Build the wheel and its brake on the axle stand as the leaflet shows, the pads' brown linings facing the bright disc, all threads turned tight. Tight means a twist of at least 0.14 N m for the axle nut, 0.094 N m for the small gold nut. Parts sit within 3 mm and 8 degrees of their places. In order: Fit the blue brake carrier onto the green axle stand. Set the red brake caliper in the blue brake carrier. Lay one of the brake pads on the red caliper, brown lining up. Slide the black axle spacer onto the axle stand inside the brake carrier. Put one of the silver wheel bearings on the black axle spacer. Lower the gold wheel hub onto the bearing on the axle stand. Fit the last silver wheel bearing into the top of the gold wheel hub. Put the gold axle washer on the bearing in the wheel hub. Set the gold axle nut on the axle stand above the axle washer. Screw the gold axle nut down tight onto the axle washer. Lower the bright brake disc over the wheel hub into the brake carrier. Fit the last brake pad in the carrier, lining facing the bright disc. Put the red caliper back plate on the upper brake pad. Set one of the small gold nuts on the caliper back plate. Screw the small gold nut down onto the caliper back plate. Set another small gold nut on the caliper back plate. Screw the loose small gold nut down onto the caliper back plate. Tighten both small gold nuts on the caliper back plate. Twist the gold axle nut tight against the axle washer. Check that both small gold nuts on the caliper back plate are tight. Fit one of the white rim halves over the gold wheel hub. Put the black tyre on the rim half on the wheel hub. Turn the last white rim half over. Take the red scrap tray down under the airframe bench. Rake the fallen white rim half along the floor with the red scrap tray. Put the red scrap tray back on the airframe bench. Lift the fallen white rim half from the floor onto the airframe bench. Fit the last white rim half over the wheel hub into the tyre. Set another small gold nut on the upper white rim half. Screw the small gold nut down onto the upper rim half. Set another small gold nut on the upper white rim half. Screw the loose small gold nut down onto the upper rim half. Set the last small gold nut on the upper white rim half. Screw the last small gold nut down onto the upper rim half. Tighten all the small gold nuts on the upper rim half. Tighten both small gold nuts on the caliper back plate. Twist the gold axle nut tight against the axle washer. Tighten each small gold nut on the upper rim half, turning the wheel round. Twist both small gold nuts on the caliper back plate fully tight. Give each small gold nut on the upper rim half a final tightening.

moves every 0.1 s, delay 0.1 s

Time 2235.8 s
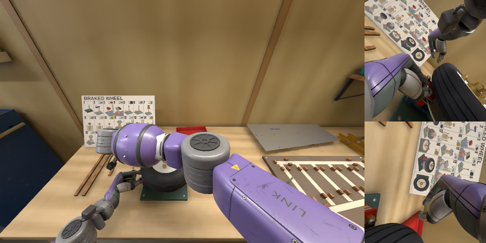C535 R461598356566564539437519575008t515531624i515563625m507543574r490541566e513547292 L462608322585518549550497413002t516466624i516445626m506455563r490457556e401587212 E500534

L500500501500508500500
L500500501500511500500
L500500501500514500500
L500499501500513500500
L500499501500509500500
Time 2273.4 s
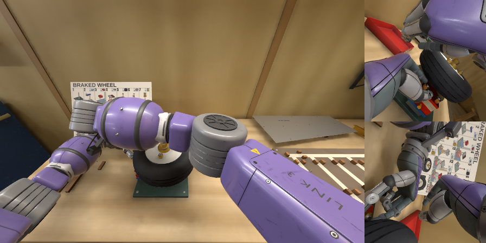C535 R461573349566564539437519575008t515531624i515563625m507543574r490541566e517536293 L463586327560517422421497439011t515471625i515434625m507457574r490459566e416570279 E500534

hold
hold
hold
hold
hold
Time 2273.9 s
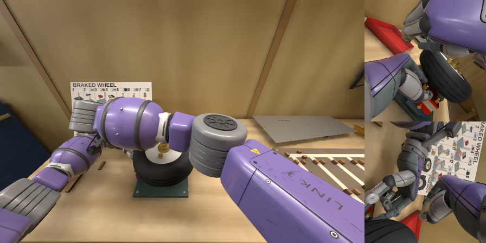C535 R461573349566564539437519575008t515531624i515563625m507543574r490541566e517536293 L463586327560517422421497439011t515471625i515434625m507457574r490459566e416570279 E500534

hold
hold
hold
hold
hold
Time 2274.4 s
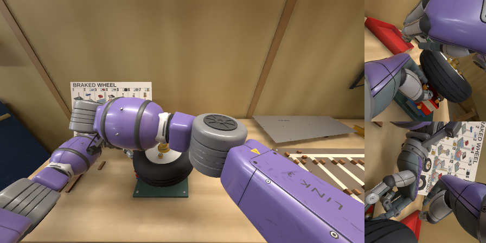C535 R461573349566564539437519575008t515531624i515563625m507543574r490541566e517536293 L463586327560517422421497439011t515472625i515434625m507457574r490459566e416570279 E500534

hold
hold
hold
hold
L500500500501497500500t500498499
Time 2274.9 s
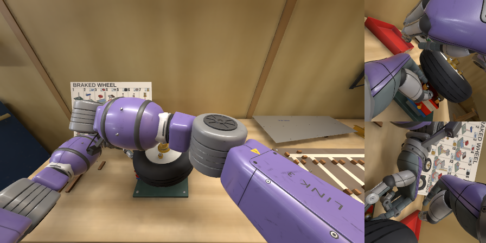C535 R461573349566564539437519575008t515531624i515563625m507543574r490541566e517536293 L463586327560517422421497439011t515471625i515434625m507457574r490459566e416570279 E500534

L500499500501494499500t500494498i500504499m500500499r500500499
L499499499501488499500t500499500i500501500m499500500r500501500e478509477
L498500498500482499500t500498500i500502500
L497500496500476500500t501493498i501506498m500500498r500500498
L497499496500472500500t501487496i502512496m500500497r500500497
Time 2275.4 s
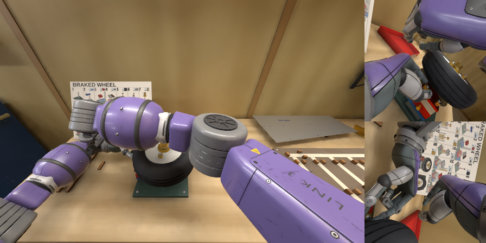C535 R461572349566564539437519575008t515531624i515563625m507543574r490541566e517536293 L463586327574517436435499424007t515468624i515437625m506457574r490460566e408573270 E500534

L497500495500469500500t500503501i500498501m500500501r500500501
L497500495500467499500t500504501i499494502r500500502
L499499495500469499500t501499500i500499500m500500501r500500501
L499499495500470499500t500502500i499499500m500500501r500500501e480491454
L500500496500474500500
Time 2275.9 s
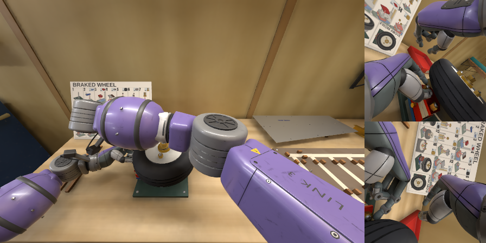C535 R461572349566564539437519575008t515531624i515563625m507543574r490541566e517536293 L463586327597517484484499401006t515468624i516438625m506457573r490460566e392575242 E500534

L500501497500478500500t500503501
L501501498500484500500t500501501
L500500499500490499500r500500499
hold
L500500500
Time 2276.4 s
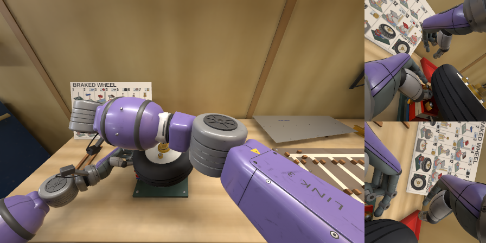C535 R461572349566564539437519575008t515531624i515563625m507543574r490541566e517536293 L463586326598517514514499401009t515470625i515436625m506457574r490460566e387570230 E500534

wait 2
L499500499t500493499i500504500
hold
Lt500494500
Lt500501500i500504500
Lt500498499i500501500
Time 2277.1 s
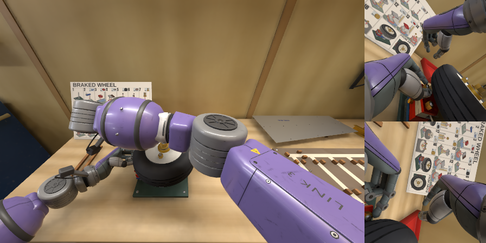C535 R461572349566564539437519575008t515531624i515563625m507543574r490541566e517536293 L463586326598517514514499401003t515466625i515439625m506457574r490460566e387571229 E500534

Lt501492497i501506498m500500498r500500499
Lt501486495i502511496m500500497r500500497
Lt501485495i502512495m500500497
Li502512496m500500497r500500497
Lm500500497r500500497
L499500500m500500497
Lm500500497r500500497
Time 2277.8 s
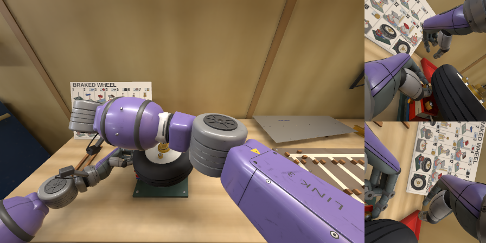C535 R461572349566564539437519575008t515531624i515563625m507543574r490541566e517536293 L463586326598517514514499401001t515465624i516442625m506457570r490460561e387571229 E500534

hold
Lm500500497r500499497
hold
Lt501484495i502513495m500500497
L499500501500504500500t502482494i503515494r500499499
L499500502500509500500m500499498
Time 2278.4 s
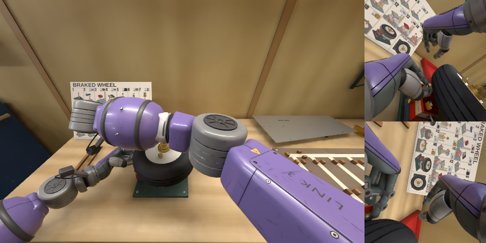C535 R461572349566564539437519575008t515531624i515563625m507543574r490541566e517536293 L462586326598517513514499401001t515465624i516441625m507456565r490459557e387571229 E500534

L499500503500512500500r500499499
L499500502501513500500m500499499r500498499
L500500502501512500500t501481493
L500500502500512500500
L500500502500512500500
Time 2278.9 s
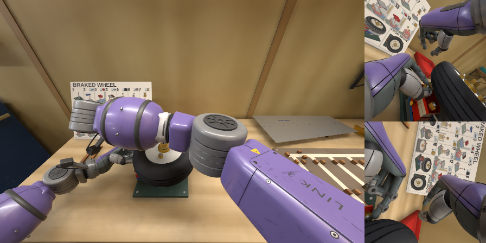C535 R461572349566564539437519575008t515531624i515563625m507543574r490541566e517536293 L462586326598517493493499400002t516465624i517442625m507455563r490457555e390575234 E500534

L501500502500512501500
L502500501500508500500t502485495i501513495
L503500500500503500500t501492497i500508497m500500501r500501501
Lt501495499i499504499m500501503r500501503
Li500504499m500501504r500502504
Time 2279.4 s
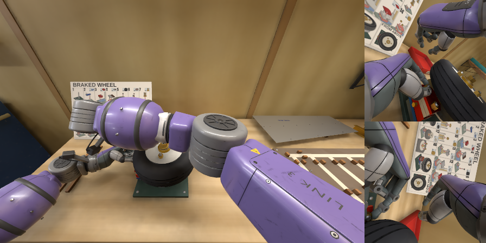C535 R461572349566564539437519575008t515531624i515563625m507543574r490541566e517536293 L462586327596517480480499402001t515464624i516442625m507455563r490457556e393576241 E500534

Lt501496499i500503499m500500502r500501502
Lt500498499i500502499m500499499r500500499
L502500500t500500499i500500499m500500498r500499497
Lt500501500i500499500m500500498
Lt501502500i500498500
Lt501502500i500498500
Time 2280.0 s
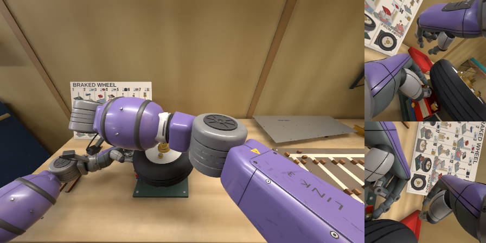C535 R461572349566564539437519575008t515531624i515563625m507543574r490541566e517536293 L462586327596517480480499402003t514466624i516440624m507456564r490457556e393576241 E500534

Li500498500
Lt500501500
Li500501500
Li500501500
Lt500501500m500500501r500500501
L500499500t500502500i500499500m500502503r500501505
Li499498500m500501507r500502506
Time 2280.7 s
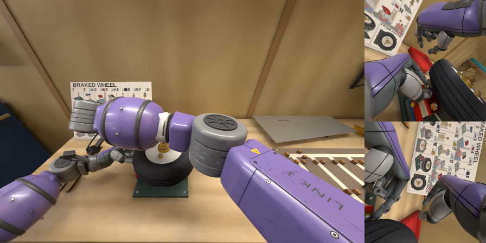C535 R461572349566564539437519575008t515531624i515563625m507543574r490541566e517536293 L462586327596517480480499402007t515468624i516438625m507456564r490457556e393576241 E500534

Li499498501r500502506
Lr500501505
Lt500501500m500500502
Lm499500502r500500502
L500500500500501500500m499500502
